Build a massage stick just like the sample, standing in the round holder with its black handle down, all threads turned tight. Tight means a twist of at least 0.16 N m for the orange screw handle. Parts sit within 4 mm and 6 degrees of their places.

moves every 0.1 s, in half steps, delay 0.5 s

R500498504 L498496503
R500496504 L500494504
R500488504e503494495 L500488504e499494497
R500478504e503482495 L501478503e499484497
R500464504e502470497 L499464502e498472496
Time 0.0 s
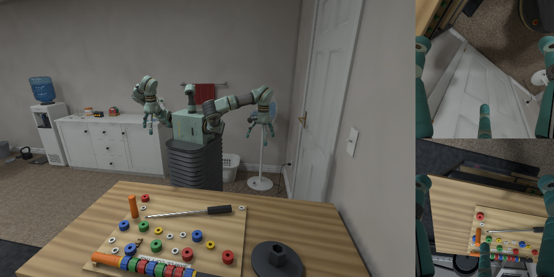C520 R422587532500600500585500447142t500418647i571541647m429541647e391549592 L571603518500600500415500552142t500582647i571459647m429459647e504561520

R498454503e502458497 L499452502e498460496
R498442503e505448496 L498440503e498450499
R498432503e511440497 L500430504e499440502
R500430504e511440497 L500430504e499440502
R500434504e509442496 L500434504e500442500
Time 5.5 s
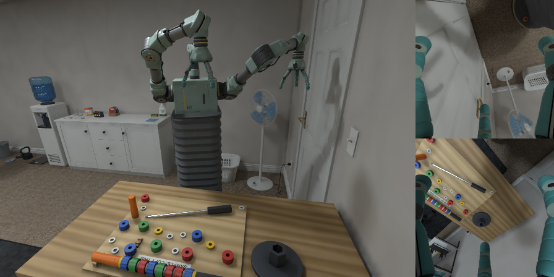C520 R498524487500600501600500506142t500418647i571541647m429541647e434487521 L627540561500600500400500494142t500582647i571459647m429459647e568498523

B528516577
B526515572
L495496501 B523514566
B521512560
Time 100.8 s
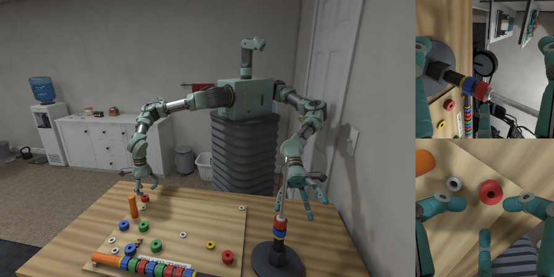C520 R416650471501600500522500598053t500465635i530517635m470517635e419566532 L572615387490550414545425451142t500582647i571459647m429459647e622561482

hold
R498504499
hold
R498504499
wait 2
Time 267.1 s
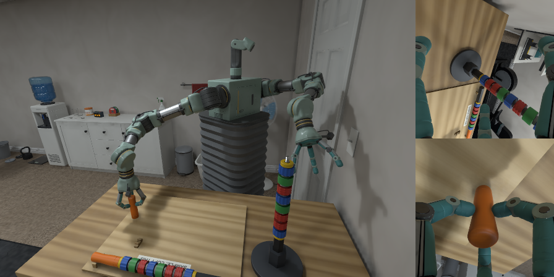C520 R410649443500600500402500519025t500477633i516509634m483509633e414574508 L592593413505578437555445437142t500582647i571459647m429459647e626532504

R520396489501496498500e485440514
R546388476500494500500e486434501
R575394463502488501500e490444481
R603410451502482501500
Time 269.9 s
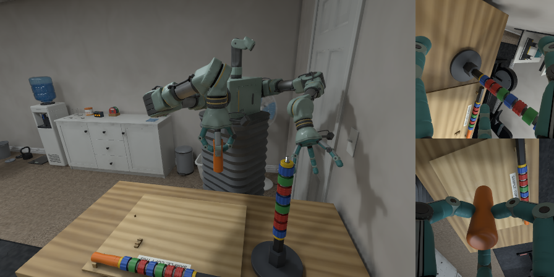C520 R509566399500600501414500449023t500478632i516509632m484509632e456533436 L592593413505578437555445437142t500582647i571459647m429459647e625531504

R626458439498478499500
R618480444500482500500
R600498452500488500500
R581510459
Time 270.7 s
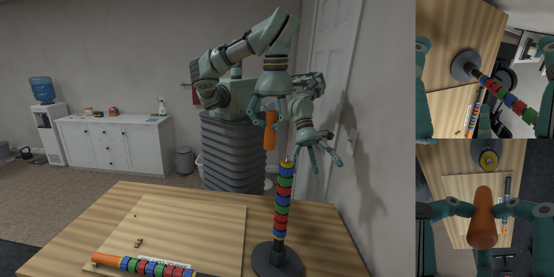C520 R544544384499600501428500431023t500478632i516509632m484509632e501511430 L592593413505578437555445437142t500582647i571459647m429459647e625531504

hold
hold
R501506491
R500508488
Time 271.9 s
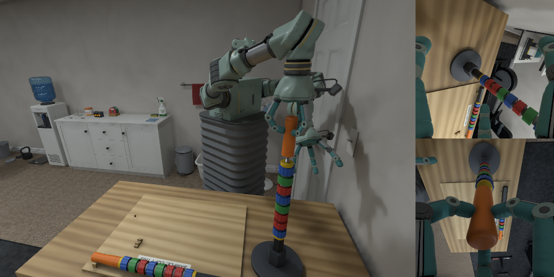C520 R551548380500600500429500430023t500478632i516509632m484509632e512512430 L592593413505578437555445437142t500582647i571459647m429459647e625531504

R501514491502586501500
R501514491503614499500
R501512491503634499500
R499512490502642501500
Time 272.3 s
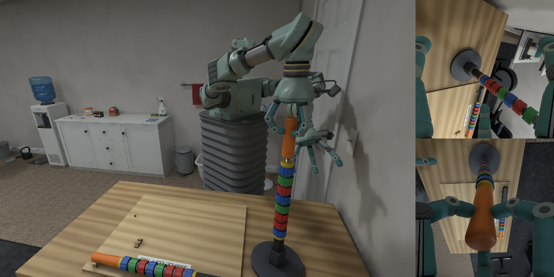C520 R552548380500600499428499430023t500478632i516508631m484508631e510513430 L591593413505577437555445437142t500582647i571459647m429459647e625531504

R499512490502646501500i491495496m508495496
R499514490502646501500
R501514491500648500500e489502498
R501514491502648501500e490500501
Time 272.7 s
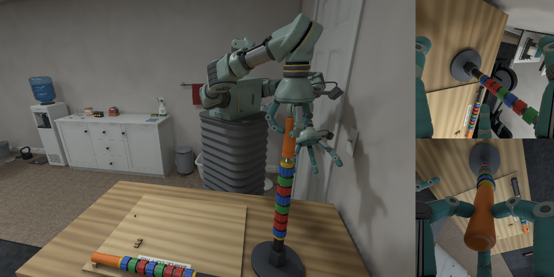C520 R552549381500600499406500467023t500477631i517507631m484508631e510514429 L592593413505577437555445437142t500582647i571459647m429459647e625531504

R499514490502648501500e490496501
R499514490503648499500e491500499
R499514490503648499500e489502498
R499514490501648498500e489504496
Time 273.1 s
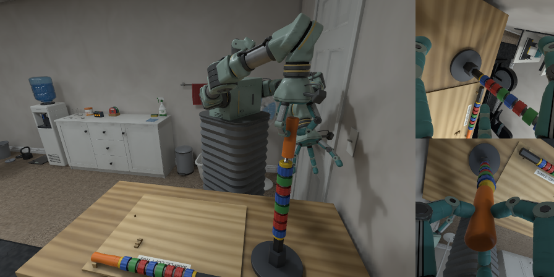C520 R552549380500600500409500541023t500478631i517508631m484508631e510515429 L591593413505578437555445437142t500582647i571459647m429459647e625531504

R501514491502648501500e490502501
R501514491502646501500e491504499
R501514491502646501500e491502499
R501514491502646501500e491502499
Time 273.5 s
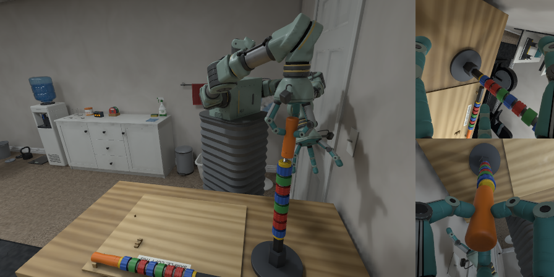C520 R552549380500600500464500593023t500478631i517508631m484508631e510515429 L591593413505577437555445437142t500582647i571459647m429459647e625531504

R499514490503648499500e489502498
R498514492503648499500e487504499
R499514490501648498500e488502497
R501514491500648500500e489500498
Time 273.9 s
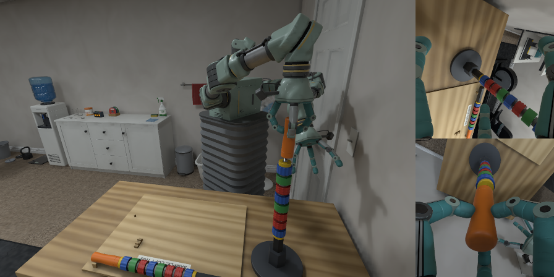C520 R552549380501600499539500592023t500478631i517508631m484508631e510515429 L591593413505578437555445437142t500582647i571459647m429459647e625531504

R501502494500646500500i490495494
R500502496500646500500
R500504496501646498500e494498499
R501504494501646498500
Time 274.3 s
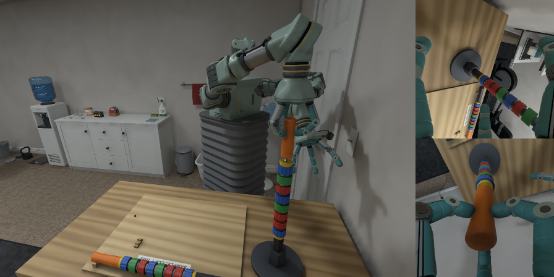C520 R552550380500600500593500538023t500478631i516508632m484508631e510515429 L591593413505578437555445437142t500582647i571459647m429459647e625531504

R501504494501646498500
R501504494500642500500e497498501
R501504494500626500500
R501504494500604500500
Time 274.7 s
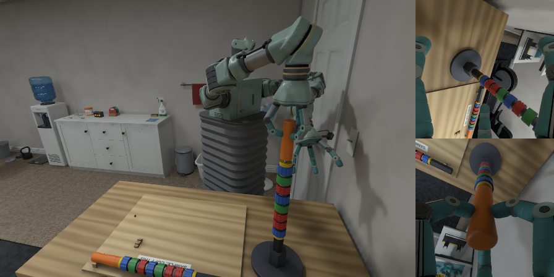C520 R552550380500600499593500462023t500478631i516508632m484509631e509516429 L591593413505578437555445437142t500582647i571459647m429459647e625531504

R501502494500568500500
R500502493500538500500
hold
hold
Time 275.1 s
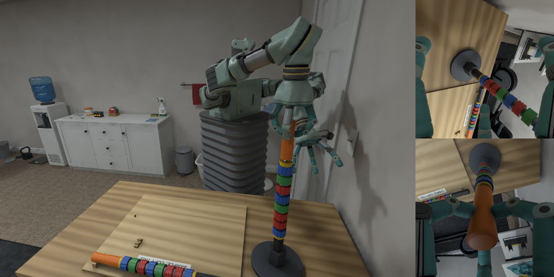C520 R552550380500600499540499408023t500478631i516508632m484509631e509517428 L591593413505578437555445437142t500582647i571459647m429459647e625531504

hold
hold
R502502492t500504498i495497497m504497498
R502500492500494500500t500499500i499500500m501500500
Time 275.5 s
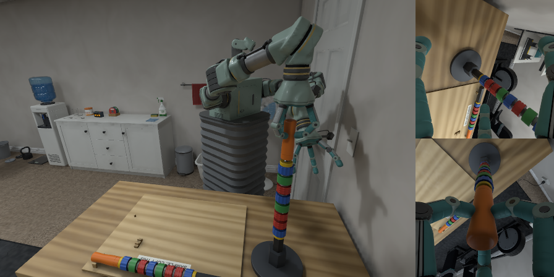C520 R552550380500600499503499400023t500478631i516508632m484509631e509517428 L592593413505578437555445437142t500582647i571459647m429459647e625531504

R502500492500474500500t500498500i501501500m499501500
R502502492500448500500t500497500i502501500m498501500
R501502494502412501500i502501500m498501500
R501502494502384501500
R501500494502364501500t500501500
R501500494500354500500i501501500m499501500
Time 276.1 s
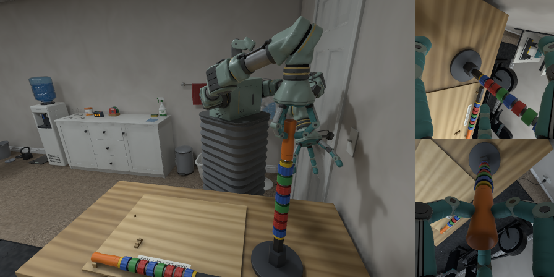C520 R552550380500600499504499400025t500477632i517508632m483509632e510517428 L591593413505578437555445437142t500582647i571459647m429459647e625531504

R501502494500350500500i502501500m498501500
R501502494500350500500
R500502493502350501500i502501500m499501500
R500500493502350501500i501501500
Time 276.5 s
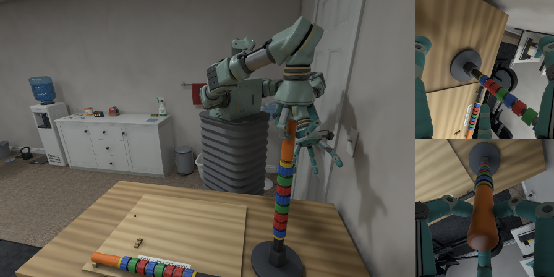C520 R552550380500600499539500408029t500474631i519510633m481510632e510516429 L591593413505578437555445437142t500582647i571459647m429459647e625531504

R501502494502350501500t500500501
R501502494500350500500i500501500
R501502494500350500500
R501500494500350500500
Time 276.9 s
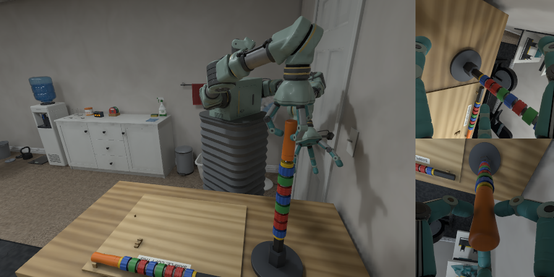C520 R552550380500600499596500471031t500475632i520511633m480511632e509514430 L591593413505578437555445437142t500582647i571459647m429459647e625531504

R500500493502350501500
R501502494502350501500
R501502494500348500500
R501502494500348500500
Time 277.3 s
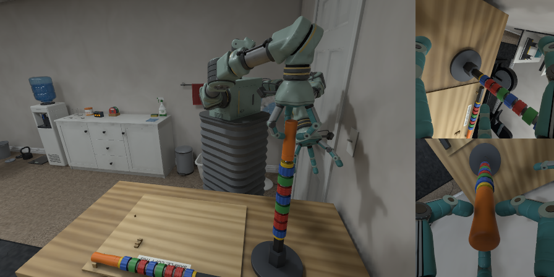C520 R552550380500600500587500549032t500475632i521512633m479512632e509512430 L592593413505578437555445437142t500582647i571459647m429459647e625531504

R500502493500350500500
R500502493500350500500
R500502493500350500500
R501500494500350500500
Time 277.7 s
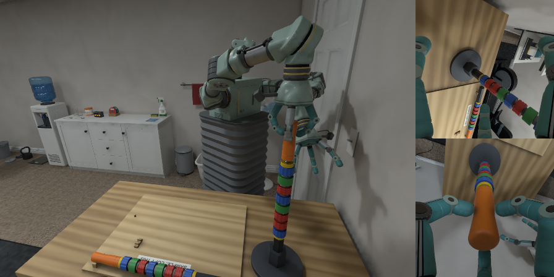C520 R552550380500600500536500593032t500475632i521512633m479512632e510511431 L591593413505578437555445437142t500582647i571459647m429459647e625531504

R501500494502350501500
R501500494502350501500
R501502494500350500500
R501502494500352500500t500504500i496498500m503498500
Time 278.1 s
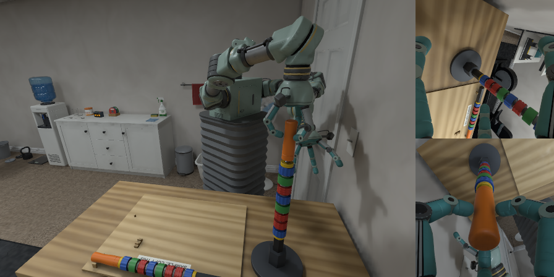C520 R552550380500600500458500591032t500475632i521512633m479512632e510510431 L592593413505578437555445437142t500582647i571459647m429459647e625531504

R501502494500368500500t500505500m504498500
R500500493500392500500t500505500i496498500
R500502493500432500500t500504500i495497500
R501502494500470500500t500500499i497497498m503499499
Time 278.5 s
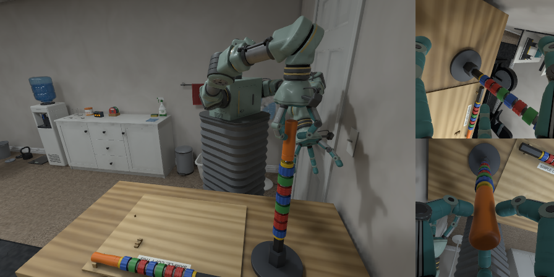C520 R552550380500600500403500523032t500475632i521512633m479512632e511509432 L591593413505578437555445437142t500582647i571459647m429459647e625531504

R501502494500514500500t500503497i494495495m507497496
R501502494502550501500t500506495i490493492m511495493
R501502494500588500500i492494494m509496495
R501500494500618500500t500505497
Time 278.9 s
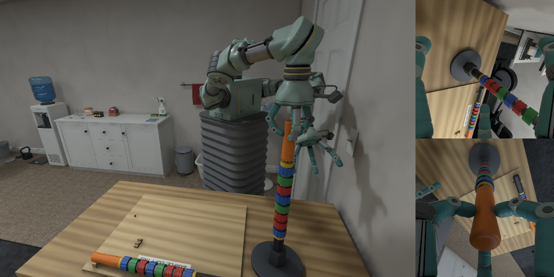C520 R552550380500600500410500456025t500480633i518511633m482510633e510508432 L591593413505578437555445437142t500582647i571459647m429459647e625531504

R501500494500638500500i491496494
R500500493501646498500
R500500493501650498500i490496494m508495495
R501500494501650498500t500506496i490495493
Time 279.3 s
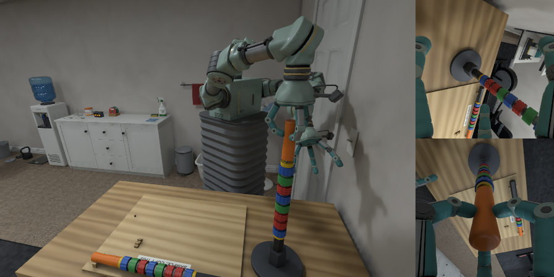C520 R552550380499600500408499461023t500480632i517509632m483509632e511508432 L591593413505578437555445437142t500582647i571459647m429459647e625531504

R501500494500650500500
R501500494500650500500m509495494e492504498
R501500494500650500500t500506497
R500500493500650500500
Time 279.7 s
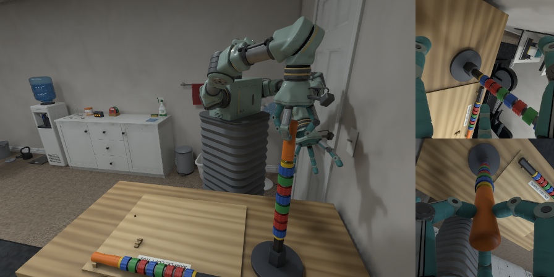C520 R552550380499600500402499521023t500480632i517509632m484509632e511509432 L591593413505578437555445437142t500582647i571459647m429459647e625531504

R499500495500650500500
R500500496500650500500
R500500496500650500500
R501500494501650498500
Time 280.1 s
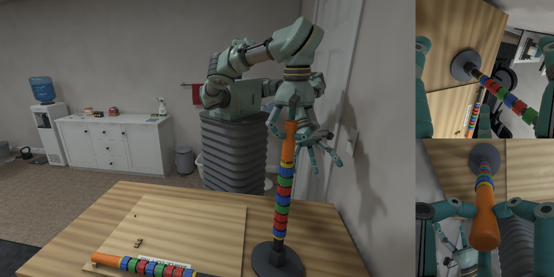C520 R552551380500600500455500589023t500480632i517509632m484509632e510510431 L591593413505578437555445437142t500582647i571459647m429459647e625531504

R501500494501650498500
R501500494501650498500
R500500496500650500500
R500500496500650500500
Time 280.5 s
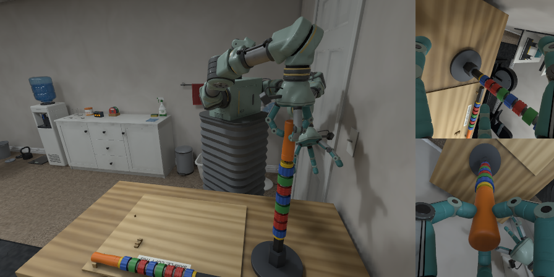C520 R552551380500600500523500597023t500480632i517509632m484509632e509511431 L592593413505578437555445437142t500582647i571459647m429459647e625531504

R500500496500650500500
R501500494501650498500
R501500494501650498500
R500500493500650500500
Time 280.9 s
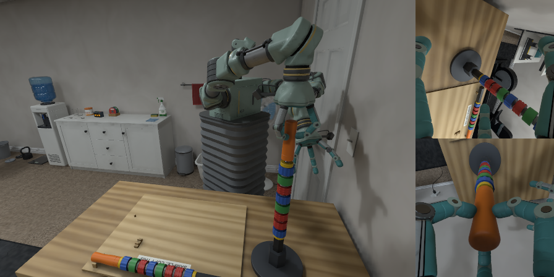C520 R552551380501600500586500552023t500480632i517509632m484509632e509512430 L591593413505578437555445437142t500582647i571459647m429459647e625531504

R500500496500650500500
R500500496500648500500
R500500496500630500500
R501500494501606498500
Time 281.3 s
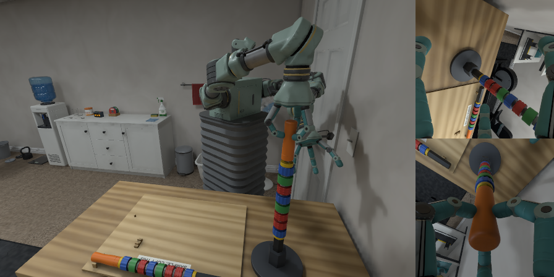C520 R552551380500600499597500475023t500480632i517509632m484509632e509514430 L592593413505578437555445437142t500582647i571459647m429459647e625531504

R501500494500570500500m508494495
hold
hold
hold
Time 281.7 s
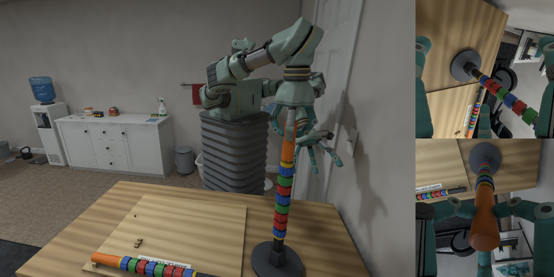C520 R552551380500600499541500409023t500480632i517509632m484509632e509516429 L591593413505578437555445437142t500582647i571459647m429459647e625531504

hold
hold
hold
hold
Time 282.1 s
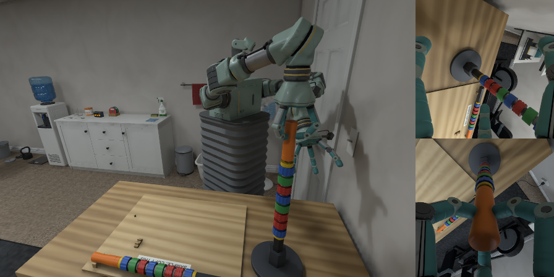C520 R552551380500600500505500400023t500480632i517509632m483509632e510516429 L591593413505578437555445437142t500582647i571459647m429459647e625531504

R501498494
R502498492
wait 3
R500498496t500505498i492496496m507496496
R499498497500496500500t500502499i497499499m502498499
R499498497500476500500t500499500i501500500m499500500
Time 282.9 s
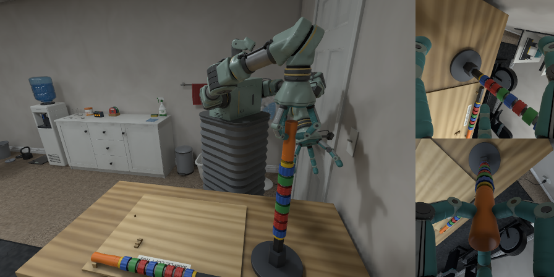C520 R552551380499600500503500400023t500480632i517509632m483509632e510516429 L591593413505578437555445437142t500582647i571459647m429459647e625531504

R500498496501448498500t500498500i502501500m498501500
R499500495501412498500t500497499i503501499m498502499
R500500493500384500500i502501499
R500502493500364500500m499501500
R501504494500354500500
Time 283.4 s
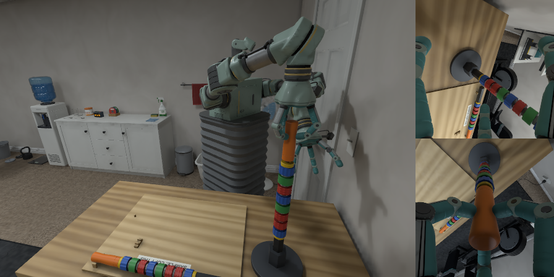C520 R552550380499600499506499400025t500479632i518510633m482509633e510516429 L591593413505578437555445437142t500582647i571459647m429459647e625531504

R501502494502350501500m499500500
R501502494502350501500t500500501m499501500
R501502494501350503500i501501500
R501502494500350500500t500500501
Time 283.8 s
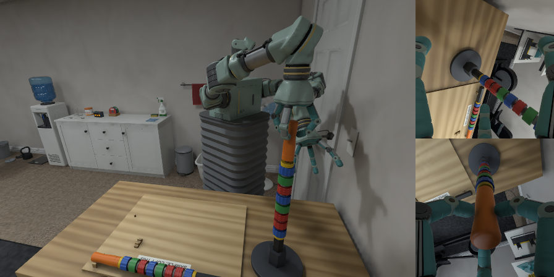C520 R552550380500600499555499417030t500476631i520511632m480511632e509515429 L591593413505578437555445437142t500582647i571459647m429459647e625531504

R501502494500350500500i501501501
R500500493500350500500
R500500493500350500500
R501502494500350500500
